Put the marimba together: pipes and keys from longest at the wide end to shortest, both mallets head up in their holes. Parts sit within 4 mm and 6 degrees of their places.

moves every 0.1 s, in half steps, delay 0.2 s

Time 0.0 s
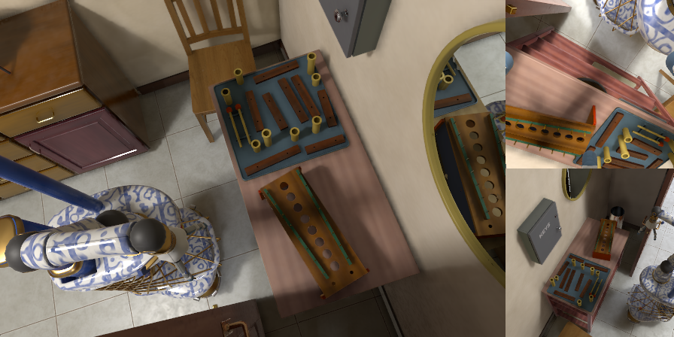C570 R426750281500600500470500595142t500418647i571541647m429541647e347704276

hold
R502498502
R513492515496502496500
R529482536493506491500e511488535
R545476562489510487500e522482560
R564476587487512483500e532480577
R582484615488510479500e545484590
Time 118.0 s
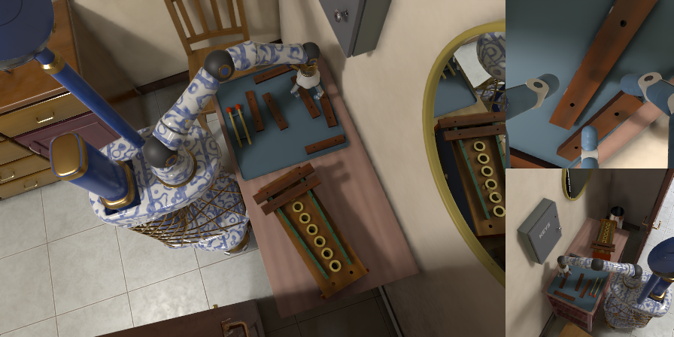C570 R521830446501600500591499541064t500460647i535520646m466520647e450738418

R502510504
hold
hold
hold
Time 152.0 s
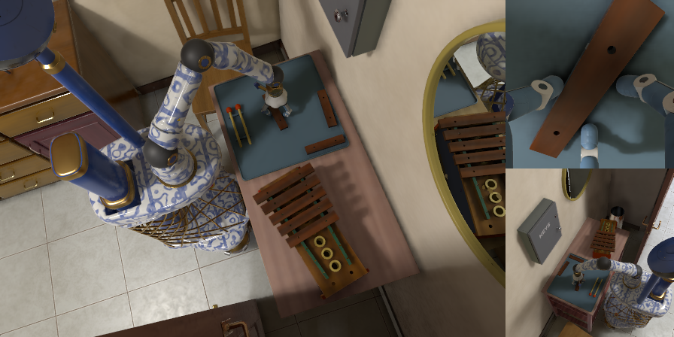C570 R490843433501600500590499544055t500465647i531518647m469518647e437721416

Rt500509497i491494497m508495497
hold
R500502500t500510497i494495498
R500498500i495495498m505495498
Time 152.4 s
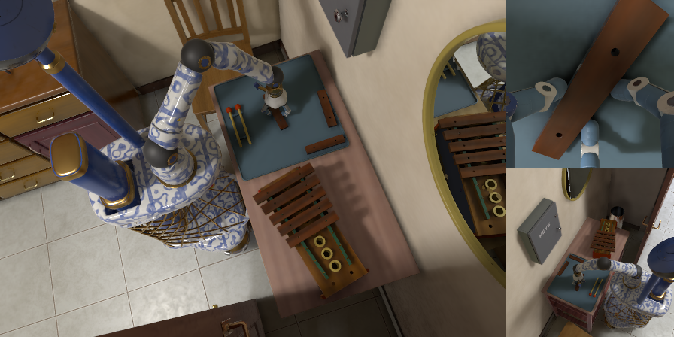C570 R489843433501600500590499544042t500469646i523515646m477515645e437721416

R500482500t500509498
R500460498t500509498
R503428492
R505406482
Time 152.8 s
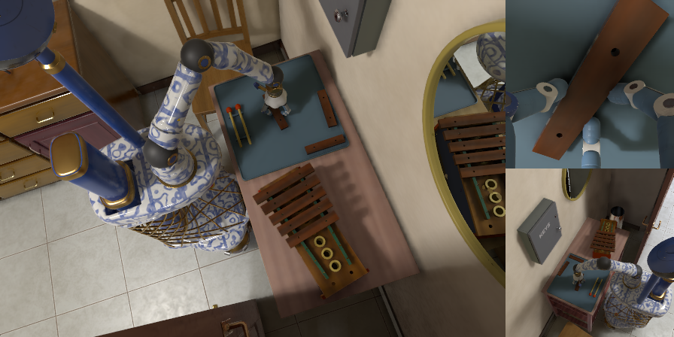C570 R489840433501600500590499544039t500469647i521515645m479515645e435718415

R509398467
R512400455i497493498m503494498
R515408437
R520420423
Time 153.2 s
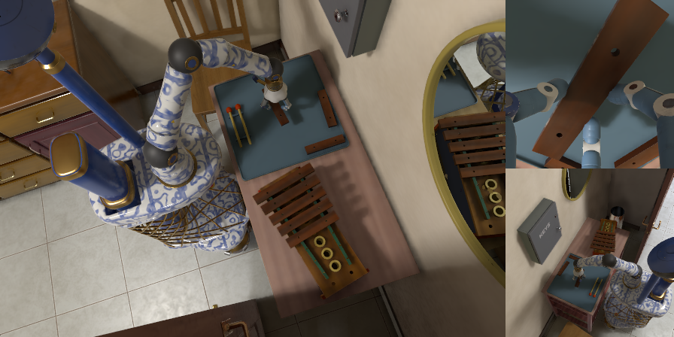C570 R490824429502600501590498544039t500469647i521515645m479515645e430710408

R520438421500510500500
R520454425500520500500e492482471
R518468431498530502500m502494499
R517476435498536502500
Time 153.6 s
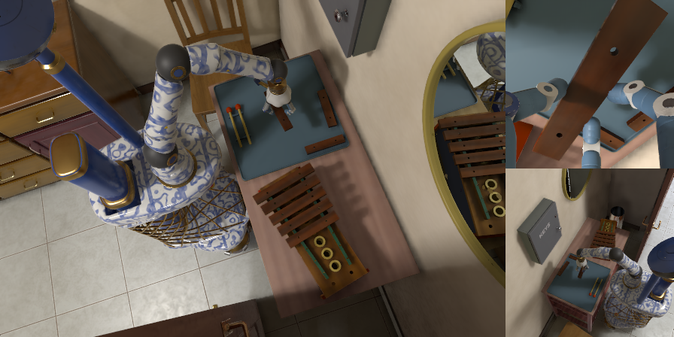C570 R494807414502600501591498541039t500469647i521514645m479515645e426701397

R520480429498538500500
R520482423500538500500
R523484414500540500500
R526486404500540500500
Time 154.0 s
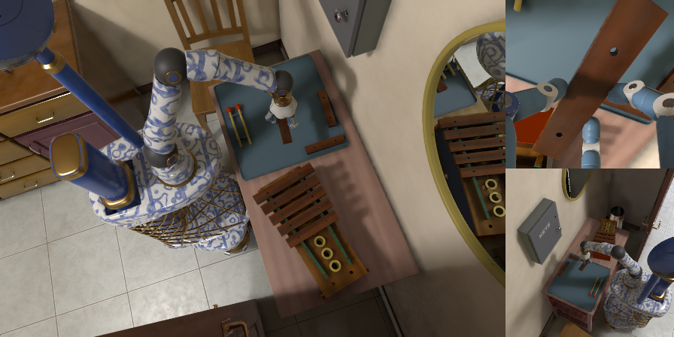C570 R498801399501600500598499517039t500469647i521514645m479514645e426699393

R526490396498536500500t500510497i498493499m501494499
R527494392498534500500
R529496390500534500500
R529496388500534500500e544518481
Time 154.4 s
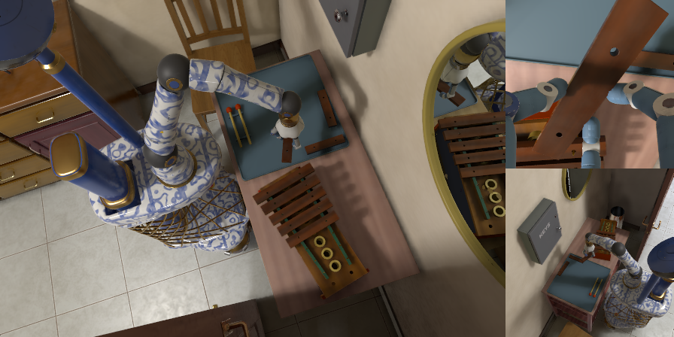C570 R503798378501600500599499489039t500469647i521514645m479514645e430699388

R527496390500534500500
R527498390498534500500t500509497i496495497m504496498
R527498390498532500500
R527496390500532500500
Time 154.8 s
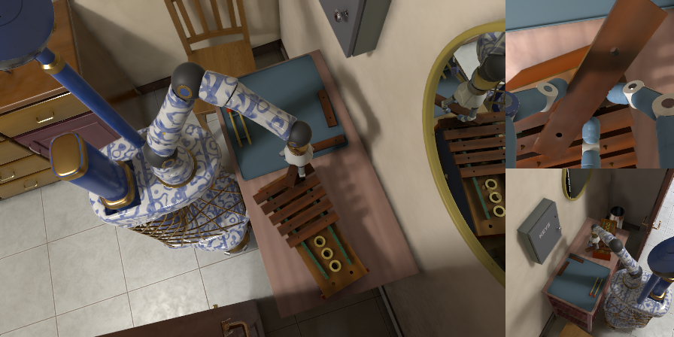C570 R509797355501600501593500463039t500469647i521514646m478514645e440702383

R527496390500534500500
R529498388498534500500
R529498390498532498500e552544450
R527498392500532498500
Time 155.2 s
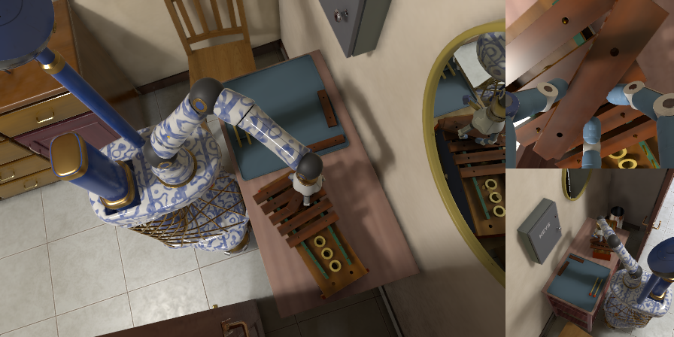C570 R514796331500600500581500441038t500469647i520514645m479515645e451709374

R526498396500534500500
R524500404500534500500
R520504419498528498500t500509497i497495499m503494498
R515510435498520498500
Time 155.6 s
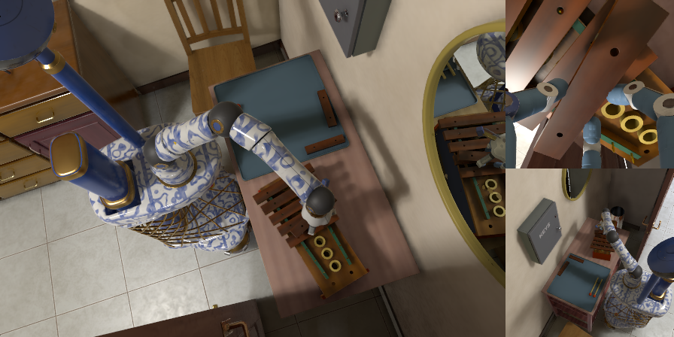C570 R520796307500600500564501423038t500469647i520514645m479515645e462719361

R511520457
R506524472500504500500
R503516488
hold
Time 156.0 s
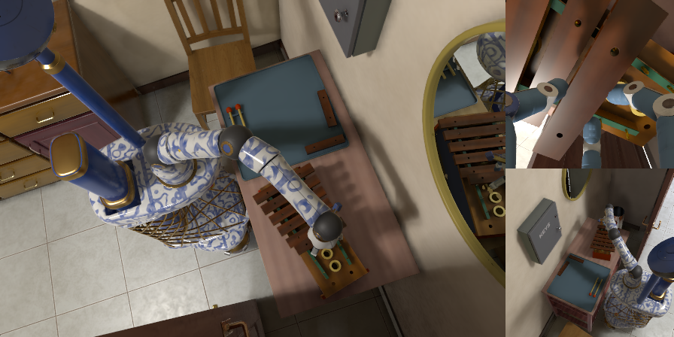C570 R524798293500600500551500414038t500469647i520515645m479515645e466728349

hold
hold
R498504498500500498500
R496510498502500496500
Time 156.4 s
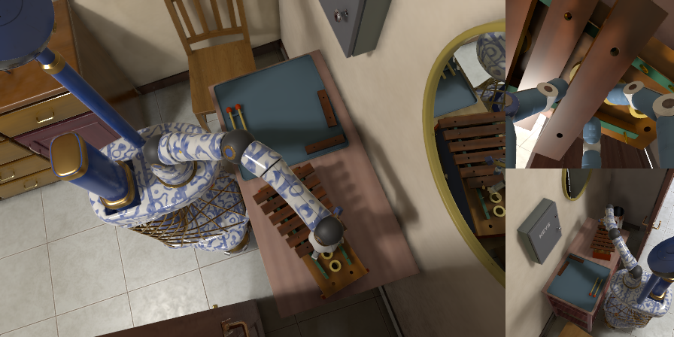C570 R524801291500600500550500414038t500469647i520515645m479515645e467729348

R498512498
R500512500i497494498m502493498
R500514500
R500514500
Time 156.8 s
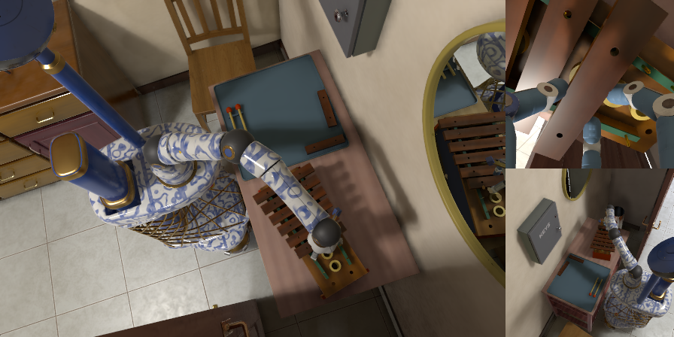C570 R524802291501600501550500414038t500469647i520515645m479515645e467729348

R498512500
R498510500
R500506500
hold
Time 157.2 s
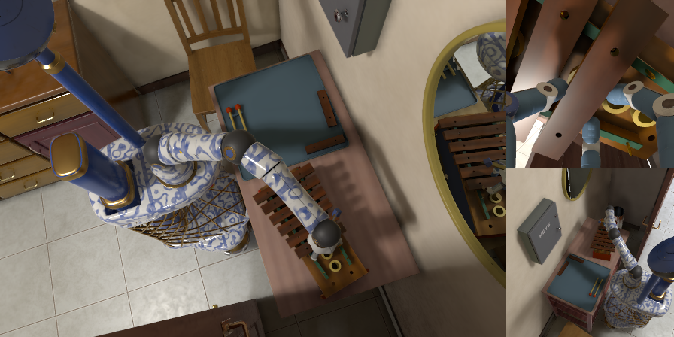C570 R524806291501600501550500414038t500469647i520514645m479514645e467730348

Ri499493498
hold
Rt500507498i499496499m502496499
Rt500503499i499499500m500499500
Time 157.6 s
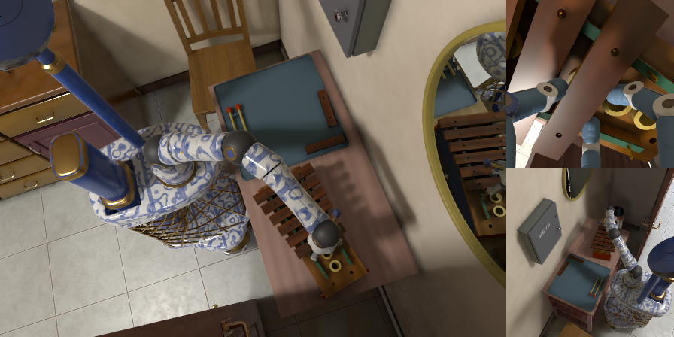C570 R524807291501600501551500414038t500469647i520514645m479514645e468730348

Rt500499500i500501500m499500500
R500496498i501501500m498501500
R502492496t500498500i502501500m498501500
R502478498t500498500i503501500m497501500
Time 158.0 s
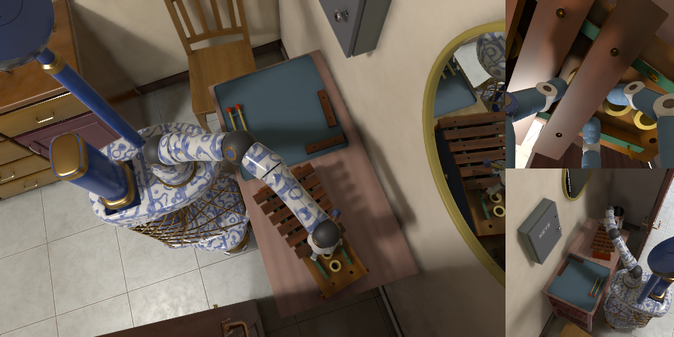C570 R524806291501600501551500414040t500468647i520515645m479515645e468730348

R500460502
R503434516t500493500i510504501m491504501e491480509
R505420537t500495500i511504501m491504501e490474521
R511432567m492503501
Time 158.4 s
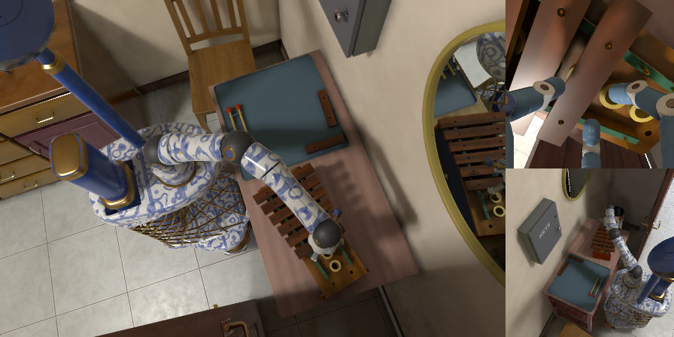C570 R524802290501600501550500414045t500466647i522516645m476516645e467729347

R513452587502496500500i506501501m495502501
R511478583500484502500
R508496571500470502500
R510510573500462500500m499500500
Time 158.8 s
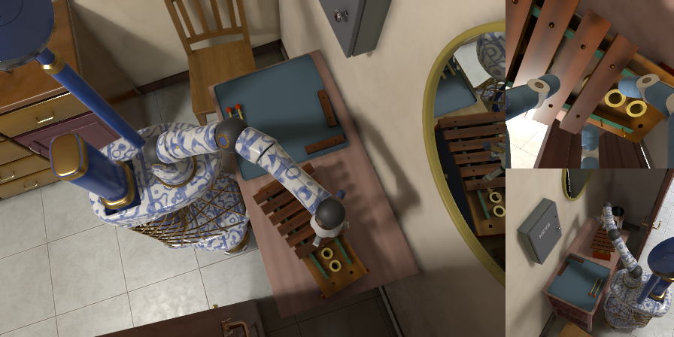C570 R526788303502600501551500414061t500461647i533520646m467519646e464723355

R511516583500462500500
R512526595500466500500
R514532603500468500500e491496557
R514534605500470500500
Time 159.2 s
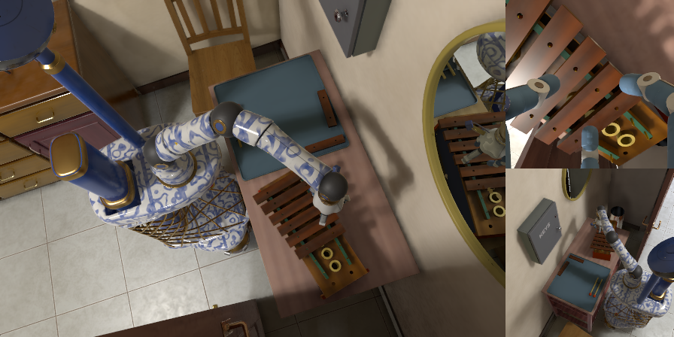C570 R529790322501600501573500432063t500461647i534520647m466520647e461718367

R514534605500472500500
R514536603500472500500
R514536603500472500500
R514536603500472500500
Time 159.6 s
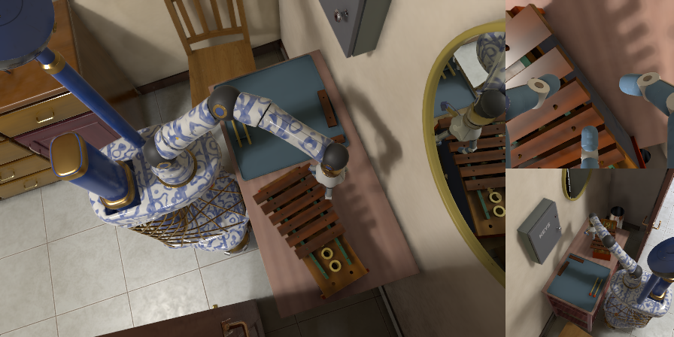C570 R532797345501600501587500450063t500461647i534520647m466520647e459719379

R514536603500472498500
R514536605500474498500e500522546
R514534603500474500500e502526546
R514536603500472500500
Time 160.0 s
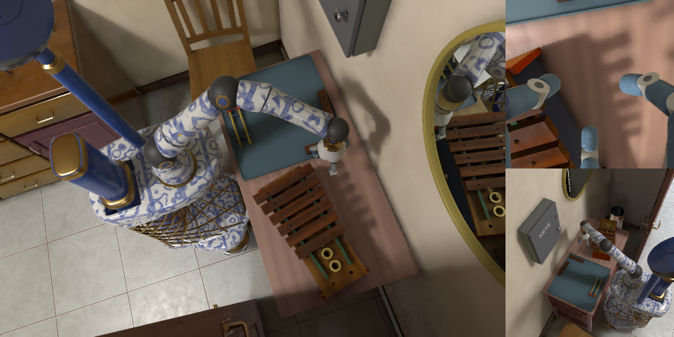C570 R535804365501600500594499467063t500461647i534520647m466520647e459721385

R514536603500472500500
R514536603500472498500
R514536605500472498500
R514536603502472500500
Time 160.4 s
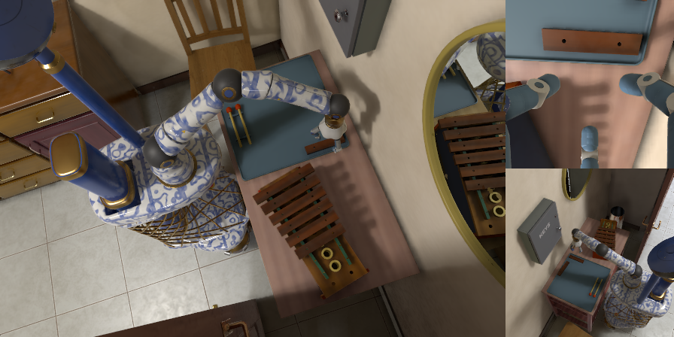C570 R538812387501600500599499487063t500461647i534520647m466520647e460727394

R512536599502472500500
R511532585500468498500
R508532571500466498500
R509542565502478500500
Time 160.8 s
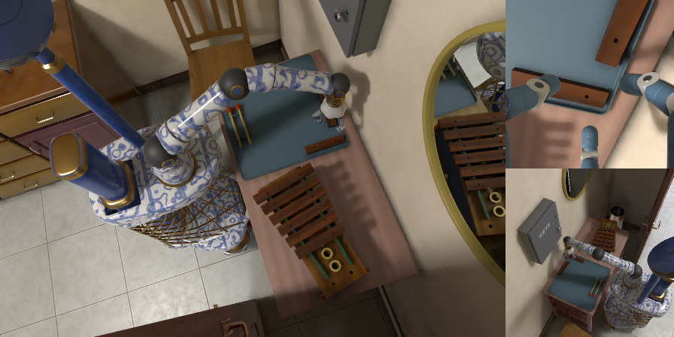C570 R541820410501600500600499508063t500461647i534520647m466520647e463738401

R509556561
R507554543
R502540520
R500520504
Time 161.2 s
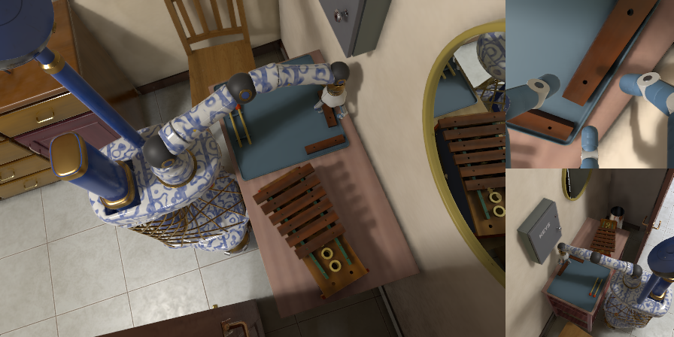C570 R543829424501600499597499524063t500461647i534520647m466520647e466751404

R500506500
hold
hold
R500514496498500498500
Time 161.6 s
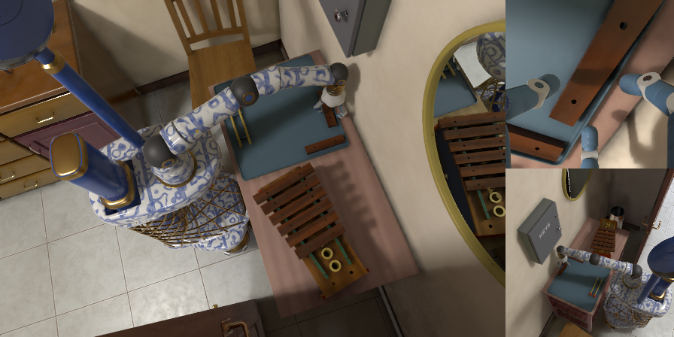C570 R544835427501600500597499524063t500461647i534520647m466520647e467755405

R500526494
R500526496
R500520498
R494512498
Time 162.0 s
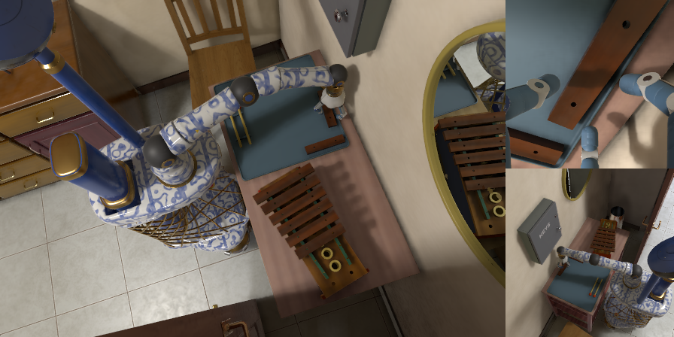C570 R544838427502600499597498524063t500461647i534520647m466520647e467756405

R486504497
R482498497
R484498497e485482515
R484500495
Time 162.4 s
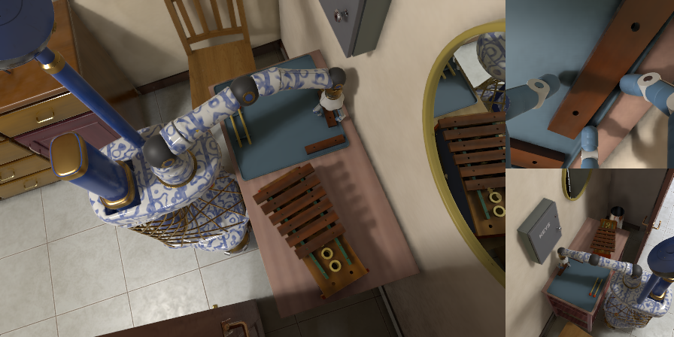C570 R543840426502600499597498524063t500461647i534520647m466520647e466755406

R486500497
R496500498
R508502503
R510506503
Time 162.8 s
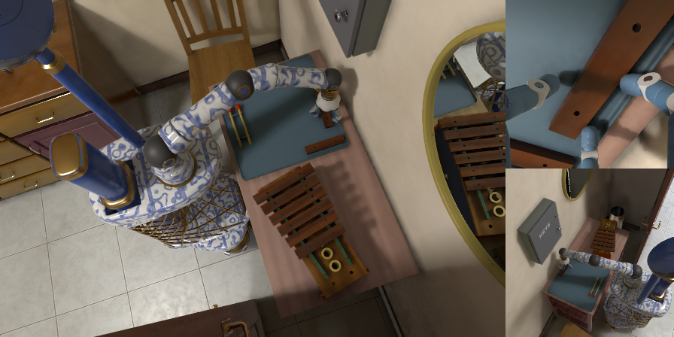C570 R539840425502600499597498524064t500461647i534520647m466520647e463751408

R504510500t500503500i497499500m502499500
R502510500t500506500i495497500m504497500
R500508500t500508500i493496500m506496500
R498504498t500511500i490494500m510494500
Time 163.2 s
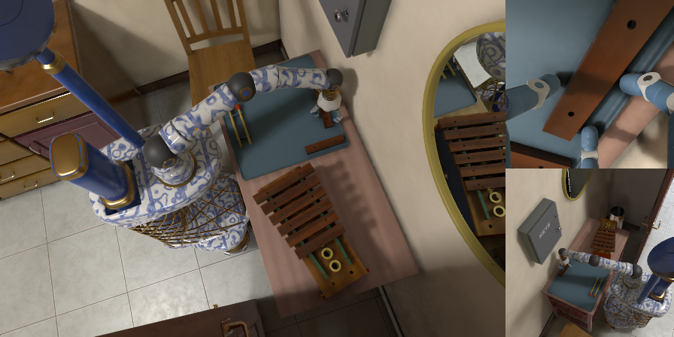C570 R541842426502600499597498524063t500461647i534520647m466520647e465754408

R496504498t500506500i490494500m510494500
Rt500507499i495497500m504498500
Rt500504499i498498499
Rt500507498i494496497m503497498
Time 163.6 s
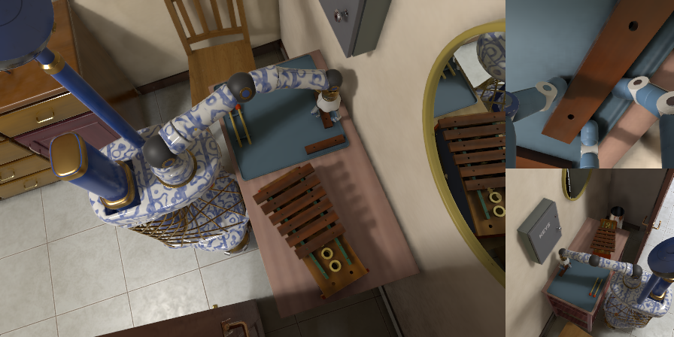C570 R540842426502600499597498524045t500468648i526516647m474515647e465754408

Rt500511496i490493495m508494496
R502502500m508493496
R502486498i494493498
R502464496i497493499m504494498
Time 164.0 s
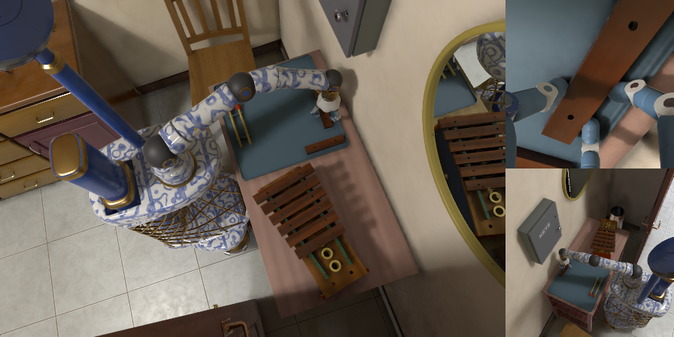C570 R540842426501600499597499524040t500469647i521515645m478514646e465754408

R499434488i498493499m503494499
R496414478m502493499
R493408459
R490412443500502500500i494494497m506495497
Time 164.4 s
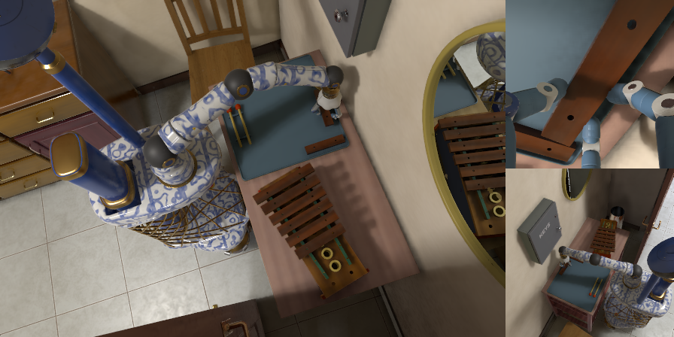C570 R540833424502600499597498524038t500469647i520514646m479514645e463749407

R489428435500510500500
R489442431500518500500
R489454431500528502500
R489462431500534502500e487470487
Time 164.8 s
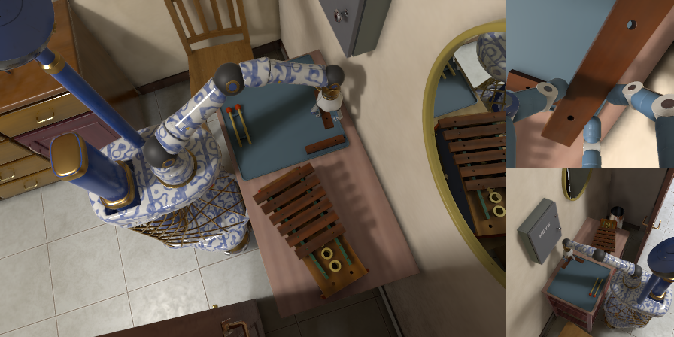C570 R538816411503600500598497519037t500469647i519514645m481515645e459733403

R488464421498536500500i496494498m503494499
R485466413498536500500
R484466400500534500500
R484468396500532500500
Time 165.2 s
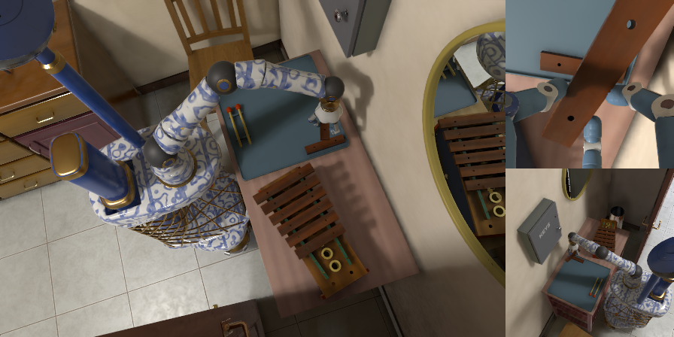C570 R535807395503600499600497494036t500469647i519514645m481515645e456725399

R484470396500532502500
R482470396500532502500
R482472396500530500500
R482470396500530500500
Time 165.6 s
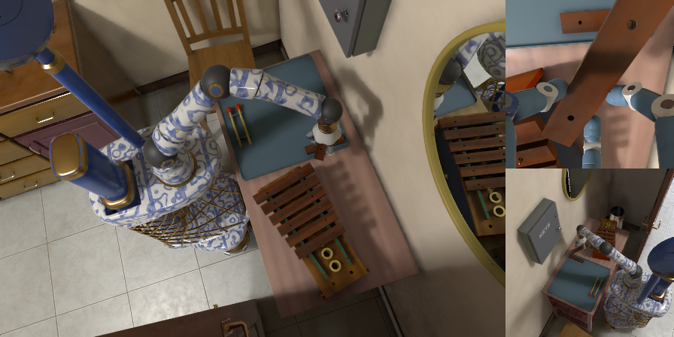C570 R531801373502600499595498470036t500469647i519514645m481515645e454718391

R484470396500530500500
R484470396500530500500e505494468
R484472400500532500500
R483476406500532500500
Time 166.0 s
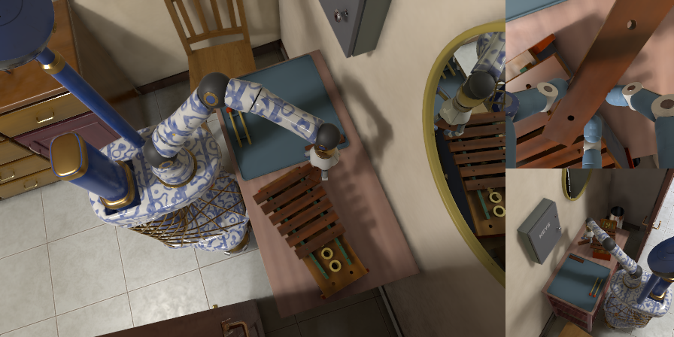C570 R528795350502600500586498449036t500469647i519514645m481514645e453713382

R486484419500526500500
R489494435500520500500
R493508457498512500500
R496518474
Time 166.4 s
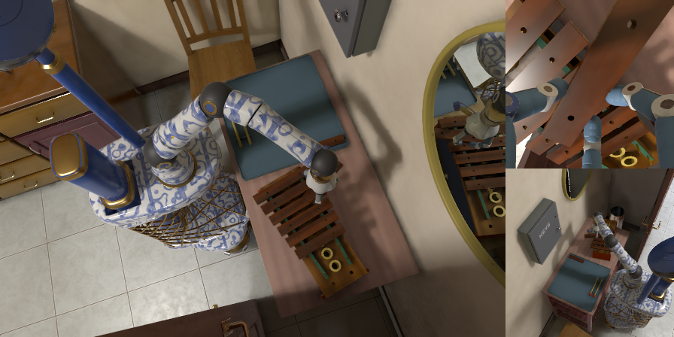C570 R524790332502600500573498432036t500469647i519514645m481514645e455713375

R497514488
hold
hold
Ri497493498m502493498
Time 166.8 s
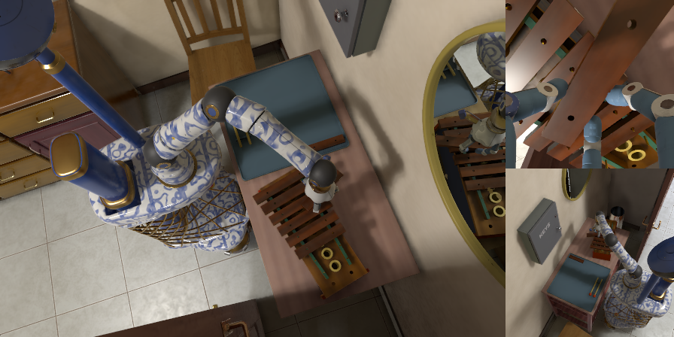C570 R523793326502600499571498429036t500469647i519514645m481514645e457714372

B500499500
B500492500
B500480500
B500468500
B500460500
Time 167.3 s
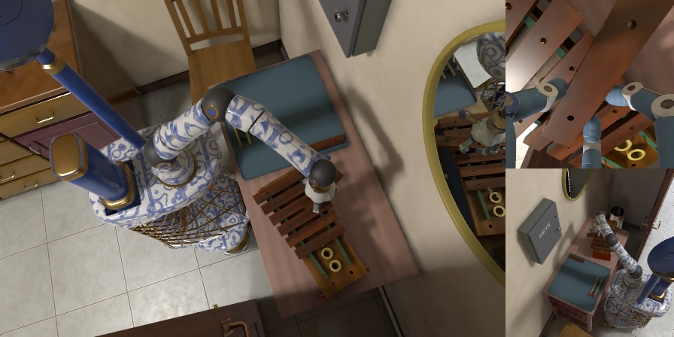C570 R523793326502600498571497430036t500469647i519514645m481514645e457714372

B500457500
B500461500
B500470500
R500498502 B500483500
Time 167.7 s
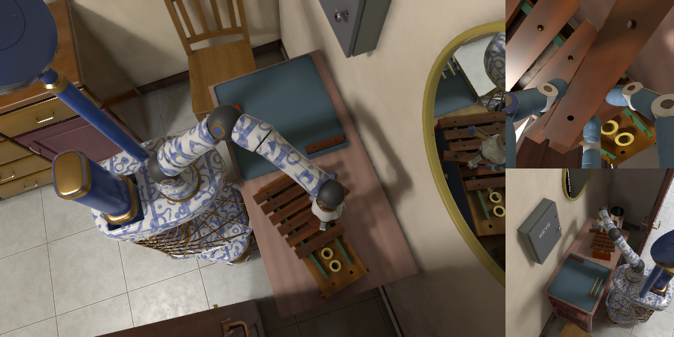C570 R528793310502600499571497430036t500469647i519514645m481514645e462714356

hold
hold
hold
hold
